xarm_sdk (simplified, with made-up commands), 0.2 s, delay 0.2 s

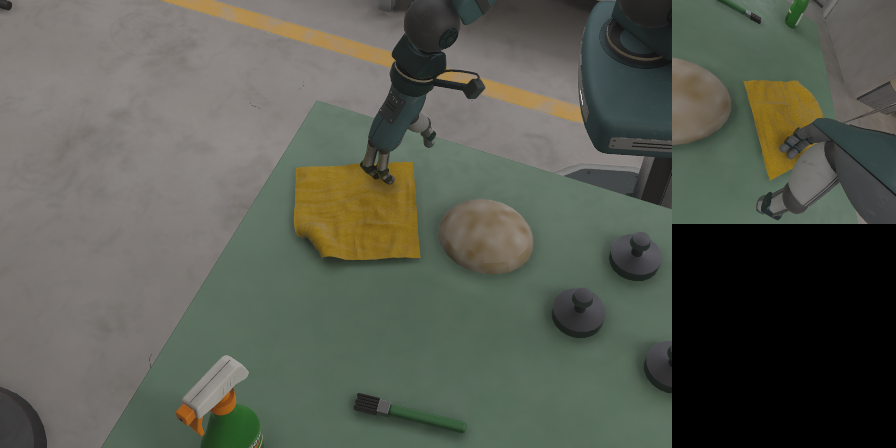R 436 349 27, -23 -20 -95, 72 63 -30, 66, tips 15 6 125, 22 87 125, 4 87 125. Camera 393 1379 1231, 9 -59 -80, -99 -11 -3
arm.set_servo_cartesian([435.8, 349.5, 26.6, -162.5, 0.0, 131.2])
arm.set_gripper_position(584)
arm.move_thumb(15.1, 6.3, 124.8)
arm.move_index(21.8, 87.0, 125.5)
arm.move_middle(4.2, 87.4, 125.4)

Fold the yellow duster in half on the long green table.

arm.set_servo_cartesian([423.6, 326.4, 24.4, -161.6, 0.0, 130.2])
arm.set_gripper_position(591)
arm.move_thumb(15.2, 6.2, 124.8)
arm.move_index(21.1, 87.4, 125.8)
arm.move_middle(4.2, 87.7, 125.4)
